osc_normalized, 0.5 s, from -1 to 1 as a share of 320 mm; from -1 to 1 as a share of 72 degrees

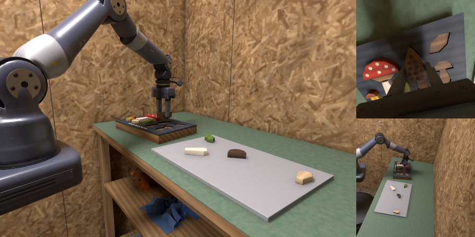R 640 83 88, 0 0 -100, -10 -99 0, 44. Camera -89 -609 286, 75 62 -22, 64 -77 0

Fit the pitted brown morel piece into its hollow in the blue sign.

[-0.004, 0.006, -0.069, 0.000, 0.000, 0.000, 0.35]
